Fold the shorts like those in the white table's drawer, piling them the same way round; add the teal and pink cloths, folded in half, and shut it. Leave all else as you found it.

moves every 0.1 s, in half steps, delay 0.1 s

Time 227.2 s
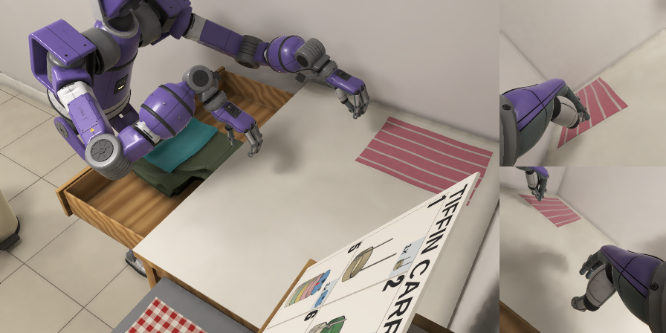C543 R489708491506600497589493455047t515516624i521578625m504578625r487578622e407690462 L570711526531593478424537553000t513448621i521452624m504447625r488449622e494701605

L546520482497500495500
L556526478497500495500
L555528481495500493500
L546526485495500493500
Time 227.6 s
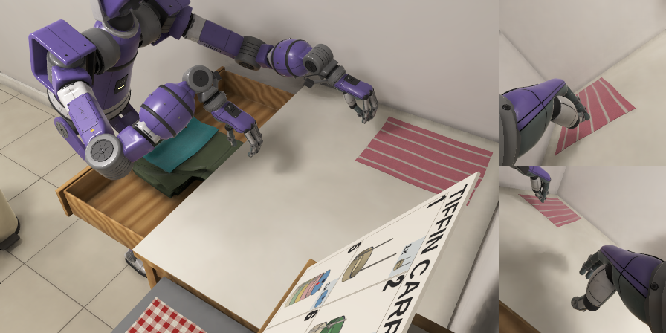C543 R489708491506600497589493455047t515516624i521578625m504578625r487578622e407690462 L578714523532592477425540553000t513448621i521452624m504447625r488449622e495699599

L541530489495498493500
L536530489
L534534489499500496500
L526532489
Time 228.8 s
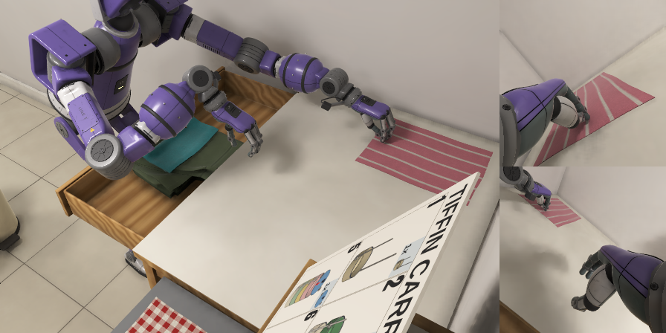C543 R489708491506600497589493455047t515516624i521578625m504578625r487578622e407690462 L591728518537589474427546551000t513448621i521452624m504447625r488449622e495694586

L488500504501500502500
L476502507502500503500
L468502510503498505500
L466500507503500505500
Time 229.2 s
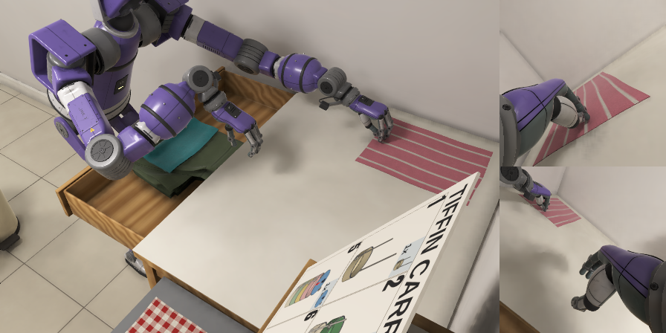C543 R489708491506600497589493455047t515516624i521578625m504578625r487578622e407690462 L589728519536590474427545551000t513448621i521452624m504447625r488449622e495697589

L464500508503500505500
L462502509503500505500
L459502511503500505500
L456500511503500505500
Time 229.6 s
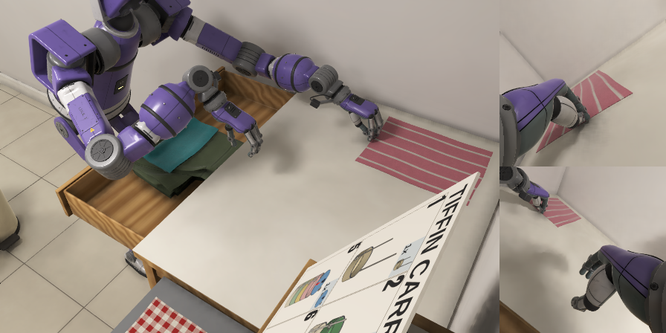C543 R489708491506600497589493455047t515516624i521578625m504578625r487578622e407690462 L582728521534591477425541552000t513448621i521452624m504447625r488449622e493703595

L455500512503500505500
L456500511503502505500
L470502506
L490500502
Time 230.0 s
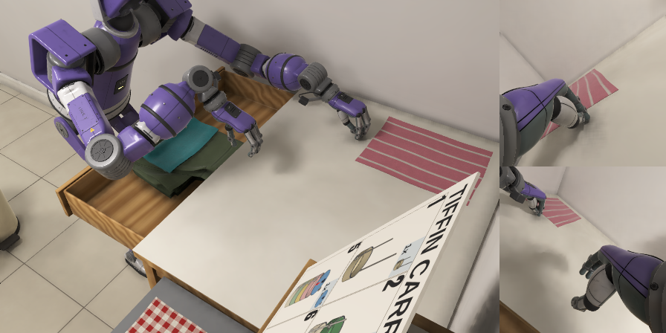C543 R489708491506600497589493455047t515516624i521578625m504578625r487578622e407690462 L572728523531593479424537553000t513448621i521452624m504447625r488449622e490708601

hold
hold
L519484496499500498500
L540472491497500495500
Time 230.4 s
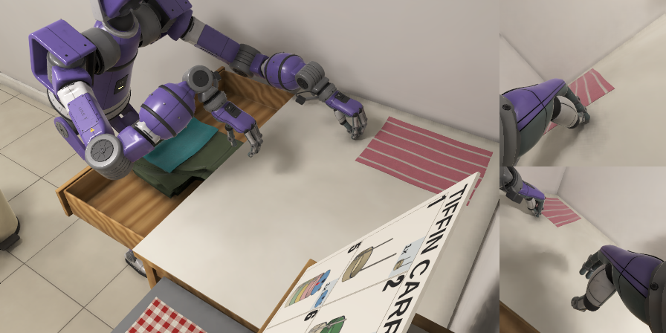C543 R489708491506600497589493455047t515516624i521578625m504578625r487578622e407690462 L571728524530593479424537554000t513448621i521452624m504447625r488449622e490708602

L560476488495500493500
L566492486494500492500
L569498486494500492500
L560502488494498492500
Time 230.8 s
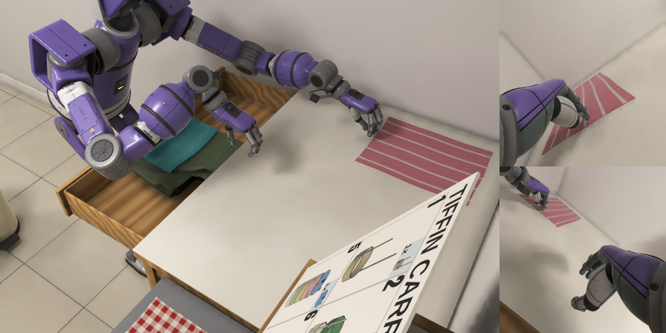C543 R489708491506600497589493455047t515516624i521578625m504578625r487578622e407690462 L582724521534591476426541553000t513448621i521452624m504447625r488449622e493702596

L543510492
L528520495498500497500
L513520498
L503516498
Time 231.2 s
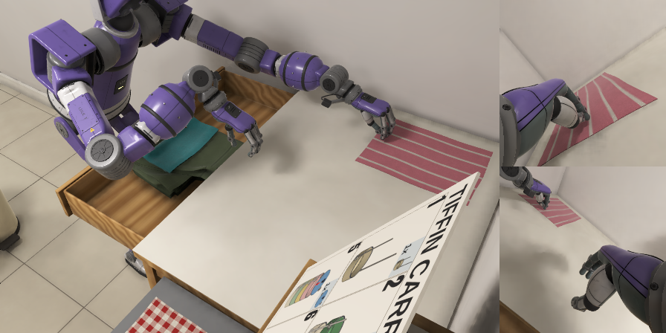C543 R489708491506600497589493455047t515516624i521578625m504578625r487578622e407690462 L592727519537589474427545551000t513448621i521452624m504447625r488449622e495694587

L500512500
L500510500
hold
L500502500r500502500
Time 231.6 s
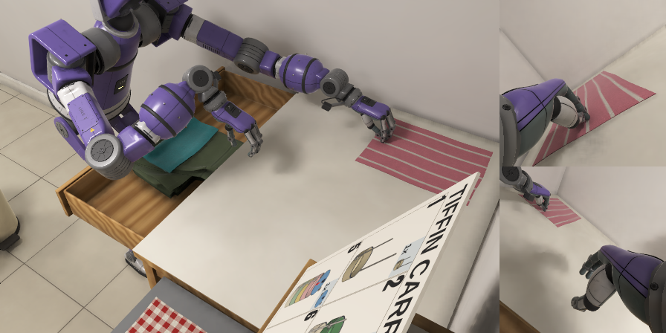C543 R489708491506600497589493455047t515516624i521578625m504578625r487578622e407690462 L592729519537589474427546551000t513448621i521452624m504447625r488449622e495694585

L500502500r500504500
hold
hold
L500504500
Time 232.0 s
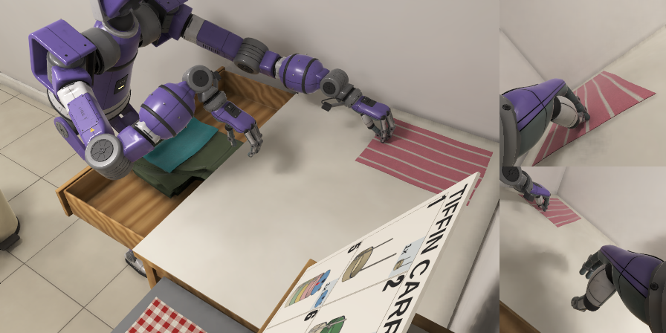C543 R488708491506600497589493455047t515516624i521578625m504578625r487578622e407690462 L592729519537589474427546551000t513448621i521452624m504447625r488453622e495694585

L498506501
hold
Li499514493
L500506500
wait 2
L490506502502500503500
L477506506
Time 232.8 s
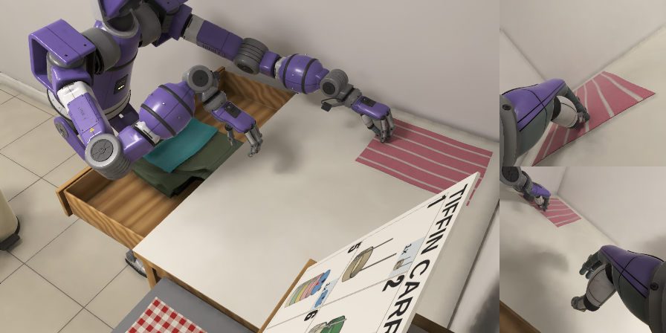C543 R488708491506600497589493455047t515516624i521578625m504578625r487578622e407690462 L592729519537589473427546551000t512448621i520452624m504447625r488453622e495694586

L468506510503500505500
L464506511503500505500e494530541
L461506510505500507500
L456506511505500507500
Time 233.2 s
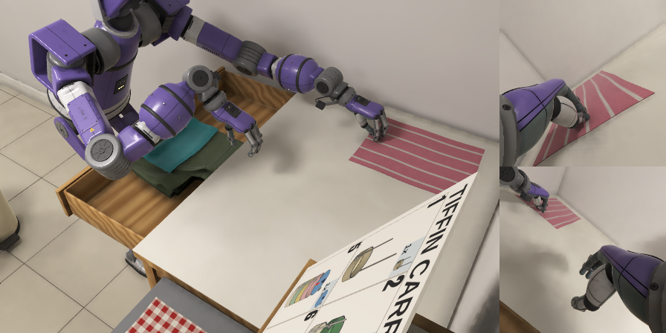C543 R488708491506600497589493455047t515516624i521578625m504578625r487578622e407690462 L586729521535590475426543552000t512448621i520452624m504447625r488453622e494700592

L450506513505500507500
L450506513503500505500
L467506508
L488506504502500503500
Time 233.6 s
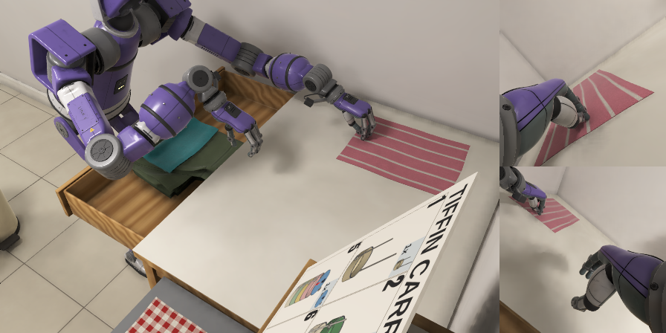C543 R488708491506600497589493455047t515516624i521578625m504578625r487578622e407690462 L578729523533592477425540553000t512448621i520452624m504447625r488453622e491706600

hold
hold
L476506504502500503500
L454506510503500505500
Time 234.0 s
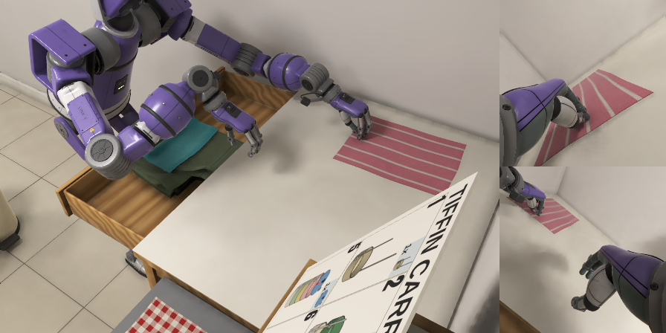C543 R488708491506600497589493455047t515516624i521578625m504578625r487578622e407690462 L575729523532592478424539553000t512448621i520452624m504447625r488453622e491706601

L441506514505500507500
L444506514505500507500
L443506513505500507500
L443506513505500507500
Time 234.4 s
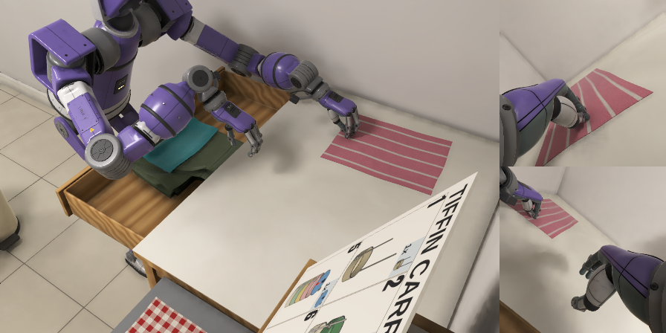C543 R488708492506600497589493455047t515516624i521578625m504578625r487578622e407690462 L565729526529594480423535553000t512448621i520452624m504447625r488453622e488711607

L441506514505502507500
L443506513505502507500
L443506513503500508500
L443506513503500508500e489508527
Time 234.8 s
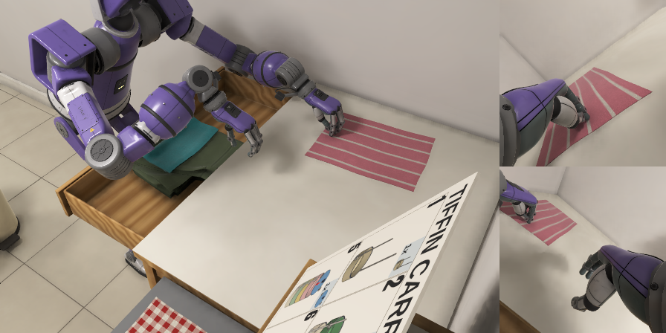C543 R488708491506600497589493455047t515516624i521578625m504578625r487578622e407690462 L555729528527595482423532555000t512448621i520452624m504447625r488453622e485714612

L441506514505500507500
L441506514505500507500
L441506514506500508500
L443506513506500508500
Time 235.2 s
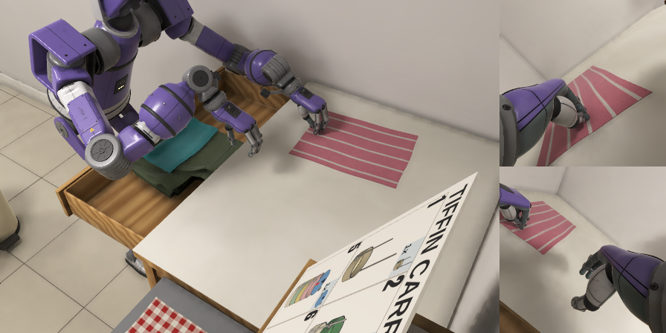C543 R488708491506600497589493455047t515516624i521578625m504578625r487578622e407690462 L541729531523596484421528555000t512448621i520452624m504447625r488453622e483716617

L442506511505500507500
L440506512505500507500
L440506512505500507500
L443506513505502507500
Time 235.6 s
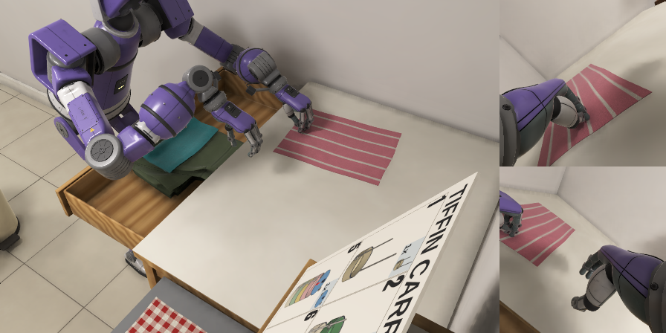C543 R488708491506600497589493455047t515516624i521578625m504578625r487578622e407690462 L530729534519597487420523555000t512448621i520452624m504447625r488453622e481717620

L441506514506502508500
L446506513
L464506508503500505500
hold
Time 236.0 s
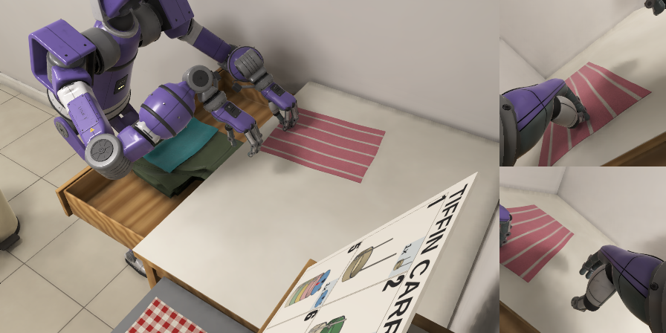C543 R488708491506600497589493455047t515516624i521578625m504578625r487578622e407690462 L518729537516598489420519556000t512448621i520452624m504447625r488453622e478719623

hold
hold
R523502506 L502492499
R546504510501500502500 L506478498i499513493m501509496
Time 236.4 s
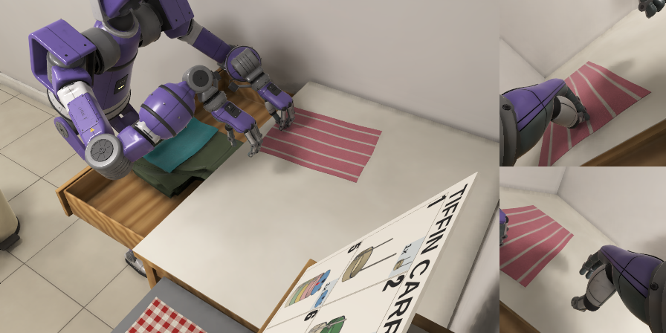C543 R488708491506600497589493455047t515516624i521578625m504578625r487578622e407690462 L517729537515598490419518556000t512448621i520452624m504447625r488453622e478719623

R555506513 L519472499500498503500t505488494i500508496m501506497r500497500e521482488
R557506512501500502500 L526474499502498506500t503502500i500500499m500502499r500494500
R556508510 L536478499503496505500t501518503i499489501m500493500r500488500
R558510510501502502500 L543480499503496505500t501514504i499493502m500498501r500494500
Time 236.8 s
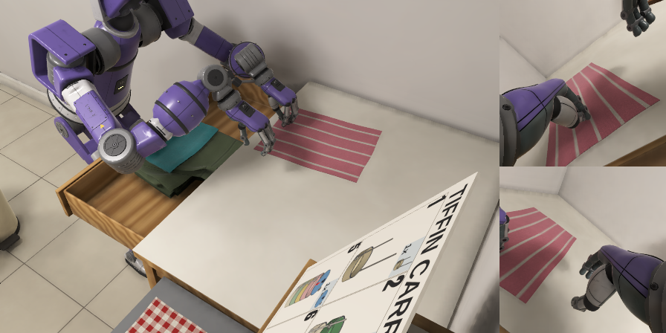C543 R499709494505600498589495455048t515516624i521578625m504578625r487578622e415689467 L520724537513599491419516556000t514448621i522452624m504447625r488450621e482716620

R556512510 L549484500503496505500t502518504i500489502m500493501r500492500
R556510510500502500500 L552486501503496505500t503515504i500491502m500497500r500497500
R553512509 L553490499503496505500t501512501i500491500m500492500r500492500
R551514511500500500500 L552494501503496505500t500503500i500498500m500498500r500498500
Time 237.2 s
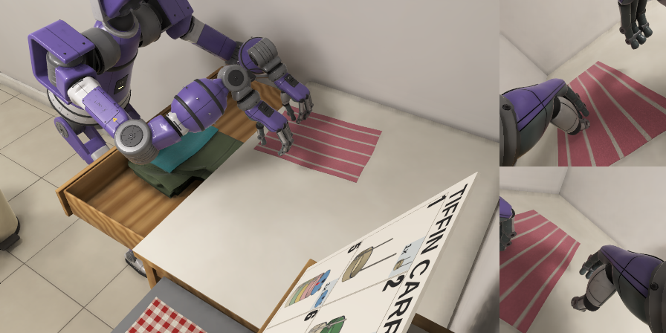C543 R510712496503600498588496453048t515516624i521578625m504578625r487578622e423688474 L529721537509599494416511554008t515464624i521442625m504441625r488441621e486712616

R554516511501500502500 L556498503502496503500t500506500i500494500m500494500r500494500
R555518513 L557502504502496503500t500502500i500498500m500498500r500498500
R556520514500502500500 L558504506503496505500t500508500i500492500m500493500r500492500
R557524516500502500500e538482547 L562506508503496505500t500503500i500498500m500498500r500498500
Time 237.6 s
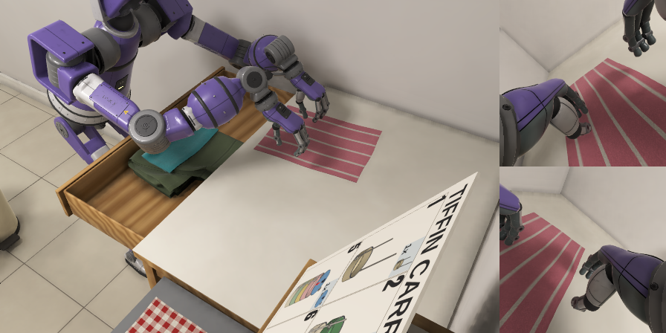C543 R520714498502600499588498453048t515516624i521578625m504578625r487578622e431686482 L539720537506600496415507552019t515470624i521436625m504436625r488436621e489709612

R555524515501500502500e535474546 L562506508502496503500t500507500i500493500m500493500r500493500
R546524514501500502500e530472543 L553508507502496503500t501502500i500498500m500498500r500498500
R534524510e524476534 L539508504502496503500t501507500i500493500m500493500r500493500
R525524507500502500500e516482526 L527512503503496505500t500502500i500498500m500498500r500498500
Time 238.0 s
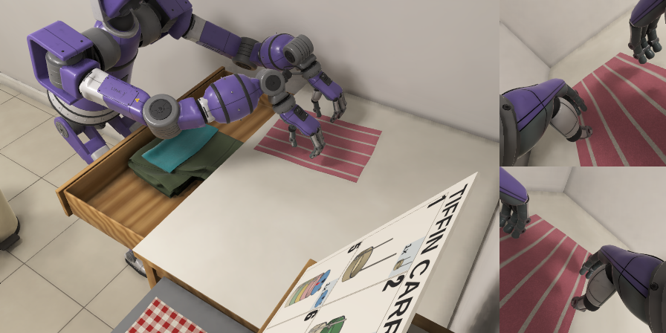C543 R532720501500600500588500453048t515516624i521578625m504578625r487578622e438681492 L553721539502600499413503549032t515477624i521429625m504429625r488429622e492705609

R514520502e506490513 L516514501t500507500i500494500m500494500r500494500
R506520501e502498503 L506518501t500502500i500498500m500498500r500498500
R500520500e498500497 L500518500t500505500i500496500m500496500r500496500
R499518498e498500497 L500520500
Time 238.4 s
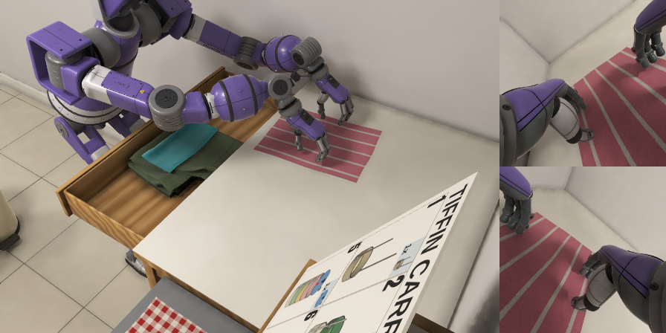C543 R536724502500600500588500452048t515516624i521578625m504578625r487578622e441679495 L556724539500600500412500548043t515482624i521424625m504424625r487424622e493704607

R500516500e499500498 L500518500t500502500
R500514500e499500498 L500514500
R500510500e499498498 L500510500
R500508500e499496498 L500510500
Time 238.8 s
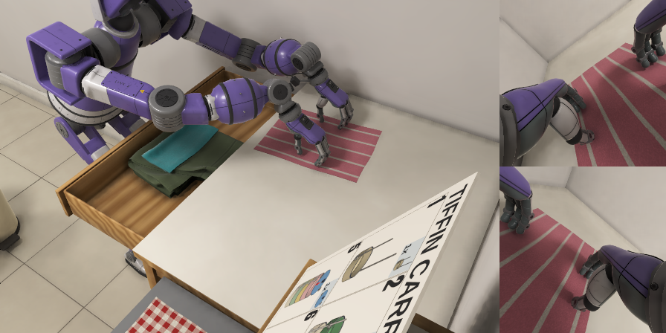C543 R536728502500600500588500452048t515516624i521578625m504578625r487578622e441679495 L556728540500600500412500548047t515484624i521422625m503422625r487422622e492705607

Re500498500
R500506500 Lm501499500
Li499499500
hold
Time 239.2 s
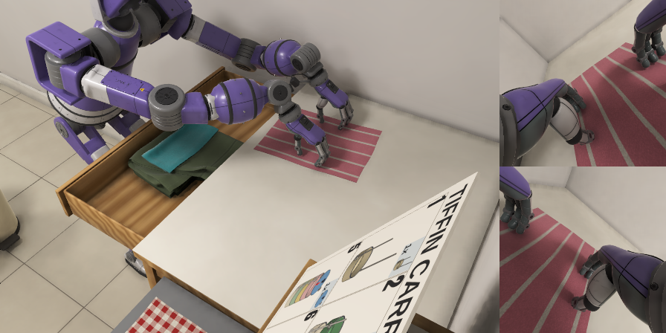C543 R536728502500600500588500452048t514516624i521578625m504578625r487578622e441678495 L556728540501600500412501548047t515484624i521422625m504422625r487422622e492706607

Rt501502500i500498500m500498500r500498500 Lt500498500i500502500m500502500r500502500
Rt501507500i500496500r500494500 Lt501492500i500504500r500505500
Rt501515498i499492499m500496499 Lt501484498i500508499m500504499r500505500
Rt502520497i499490499m500495499 Lt502479496i500512498m500506499r500505500
Rt501517496i499490498m500494499r500496500 Lm500506499r500504500
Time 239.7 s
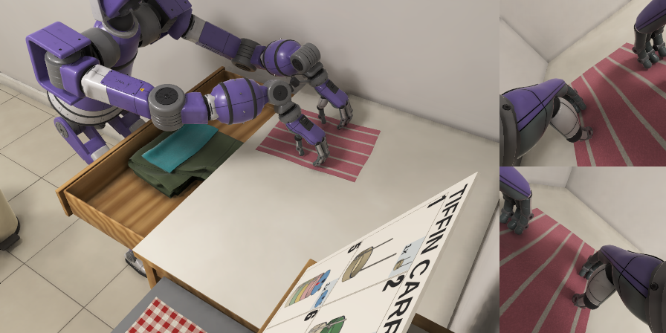C543 R536728502500600500588500452039t515521624i521574625m504576625r487574622e441678495 L556728539501600500412500548038t515478624i521425625m504424625r487426622e492706607

Rt500507499i500494499m500495500r500495500 Lt500494499i500506500m500505500r500505500
Rt500500501r500495500 Lt499501501r500505500
Rt500495502i500501501r500498500 Lt499505502i500499501r500502500
Rt499492502i500502501m500500501r500501500 Lt499508502i500498501m500500501r500499500
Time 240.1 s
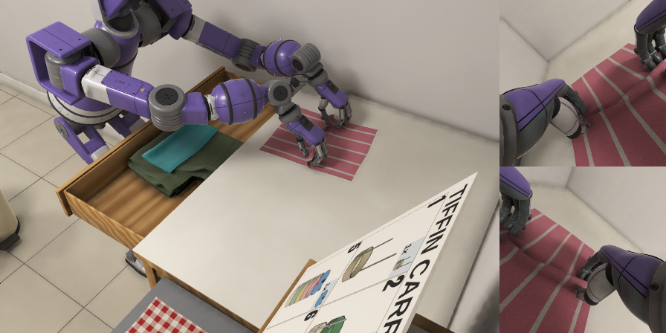C543 R536729502500600500588500452018t516535622i521566624m504569624r487568622e441678495 L556728539500600500412500548017t516465622i521434624m504431624r487432622e492706607

Rt499490502i500504501r500502500 Lt499510502i500496501
Rt499494502i500501501m500499501r500499500 Lt499506502i500498501m500501501r500501500
Rt500500501i500501501m500501501r500496500 Lt500500501m500499500r500504500
Rt501508499i500496500m500499500 Lt501492499i500503500m500501500
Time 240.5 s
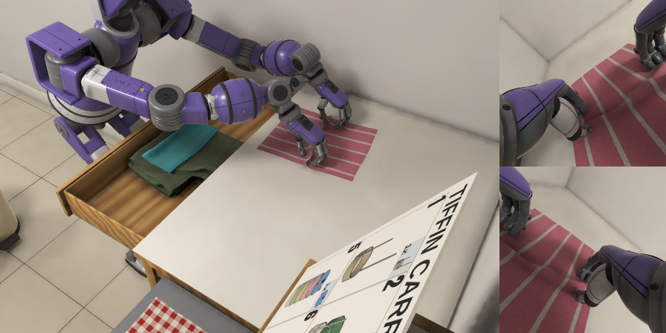C543 R536728502500600500588500452025t515528624i521568625m504569625r487568622e441678495 L556728539501600500412501548026t515473624i521433625m504431625r487432622e492706607

Rt501515496i500492498m500496499r500496500 Lt501485496i500507498m500503499r500504500
Rt501515496i500491498m500495499 Lt501485496i500508498m500504499
Rt501512496i500492498m500495499r500497500 Lt501485495i499509498m500505499r500502500
Rt501509497i500493498m500496499 Lt501487495i499509498m500505499r500502500
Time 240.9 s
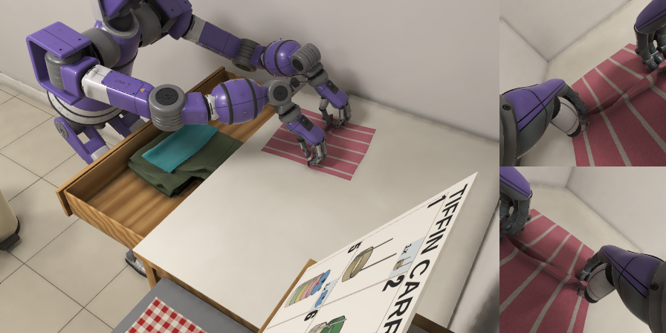C543 R536729502500600500588500452009t516540621i521562624m504566624r487564622e441678495 L556729539500600500412500548010t516461621i521438624m504434624r487436622e492706607

Rt501511496i500491497m500496499r500497500 Lt502486494i499510497m500506499r500502500
Rt501511495i500491497m500495499 Lt502487495i500510497m500505499r500503500
Rt501514494i499489496m500495499r500498500 Lt502487494i500512496m500505499r500503500
Rt501514493i499488496r500498500 Lt502486494i500513496m500504499r500503500
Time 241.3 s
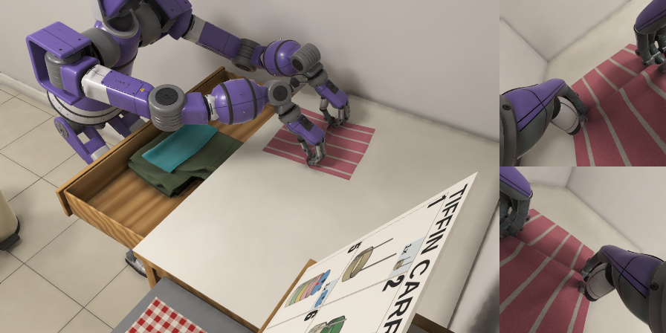C543 R536729502500600500588500452000t517546620i521560624m504560623r487561622e441678495 L556729539500600500412500548000t516453619i521441624m504440623r488439622e492706607

Rt501516493i499486496m501496499r500498500 Lt502485493i499514495m500504499r500503500
Ri500486495m501495498 Li499514495m500505499
Rt502517492i500485495r500498500 Lt503486493i499515494r500502500
Rm500494498r500498500 Lt503486493m500506498r500502500
Rt501518491i499484494 Li499516494r500502500
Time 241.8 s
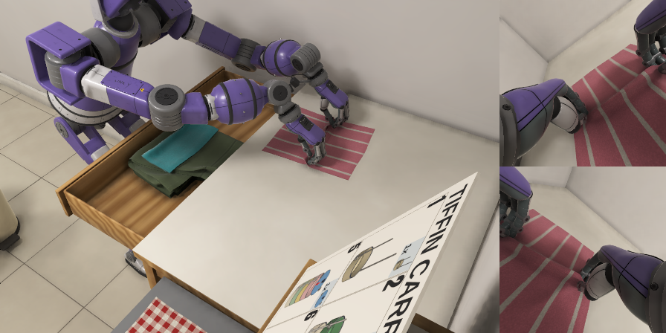C543 R536728502500600500588500452000t518546620i522559625m504560624r487558622e441678495 L556728539500600500412500548000t515451619i521442624m504441624r488443622e492706607

Lt503485493m501506498
Rm500494498r500499500 Lr500501500
Lt503484492i500516493m501507497r500501500
Li500517493m500507497r500502500
Rm501494498
hold
Rt501519491
Lt502483491
Rr500499500
R500502500i498483493m500493497 L500502500
R500498500e500490497 L500498500m501506497
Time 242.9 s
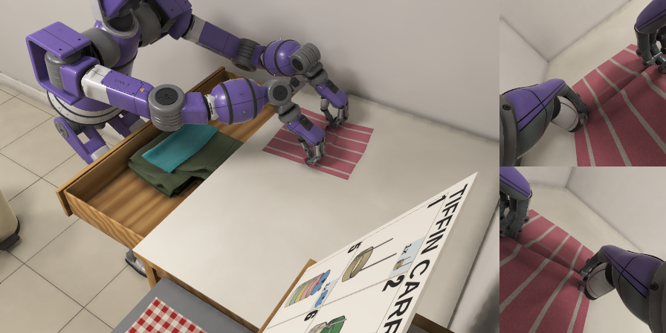C543 R536728502500600499588500452000t518546621i522560625m504559624r487556622e441678495 L556728539500600500412500548000t516450620i522443625m504443624r488446622e492706607

R500490500e502482496 L500490500
R500482500e502480496 L500482500
R500474500e498480494 L500474500499500498500
R500466500500500497500 L500466500t503485492
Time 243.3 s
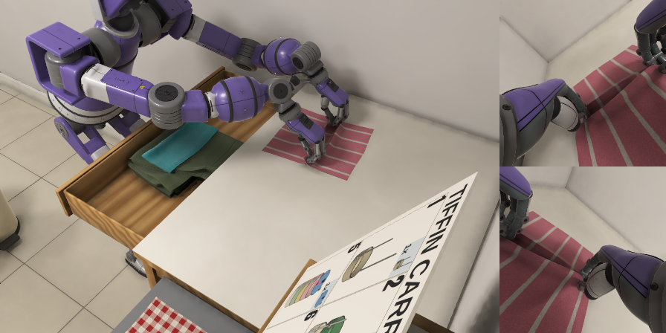C543 R536727502500600500588500452000t517546621i521560625m503559624r487555622e441675494 L556727539500600500412500548000t516449619i522446624m505443624r488446622e492705607

R500456500 L500458500498500497500
R499448498498500497500 L497450500
R499446498 L497446500498500497500m500507498r500501500
R499448498498500497500 L499446498
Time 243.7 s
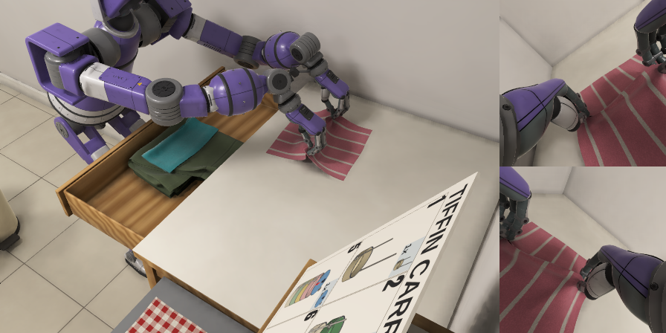C543 R536720502501600500588499452000t517546621i521560625m503559624r487555622e440671492 L556720539502600499412502548000t515449619i523445624m505443624r488446622e494702607

R498448497498500497500e495468489 L498448497498500497500
R494448495497502495500e491468484 L495448493497502495500i497515494
R490450490497502495500e489470481 L493450490498502494500
R488450489498502494500 L491450487498502494500t504485492
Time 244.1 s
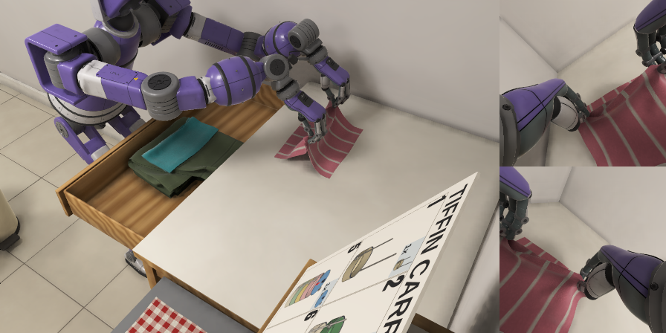C543 R535707501504600497587495452000t517546621i521560625m503559624r487555622e439665490 L556707539505600497413505548000t515448619i522445624m504444625r488447622e496698605

R485454486498502494500 L490454482497502495500m501507497r500501500
R486454483497502495500 L489456481497502495500
R483460480497502495500 L487460478497504495500i500517492
R481464477497502495500 L483464473497504495500t504484492m500507496
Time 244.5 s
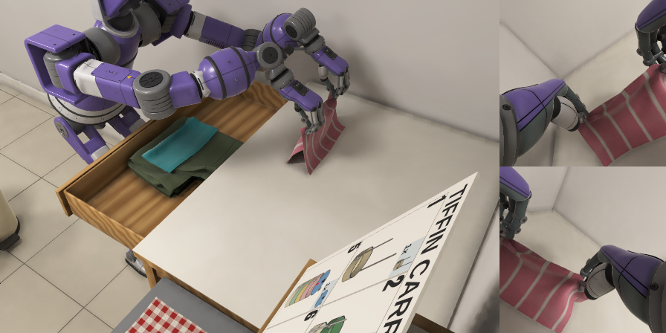C543 R532697498509599495586490450000t517546621i521560625m503559624r487555622e437660485 L554697535509600495414510549000t515448619i520444625m504444625r488448622e497695603

R477468470497504495500 L480468468497504495500
R473470465497504495500 L476470463497502495500i497515493
R471474462497504495500 L476474458497502495500
R470478460498502497500e466488462 L476476458498502494500
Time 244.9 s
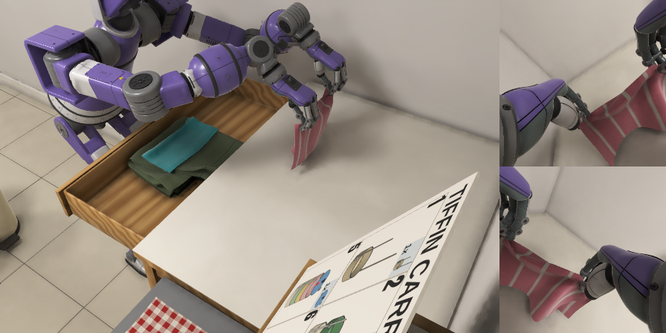C543 R528690492513599492585485449000t517546621i521560625m503559624r487555622e432658478 L550690529512599492415514551000t514447619i523446624m504445624r488448622e498693598

R482486474499502498500 L483486473499502496500
R493494490 L492494489499502498500i499516493
hold
hold
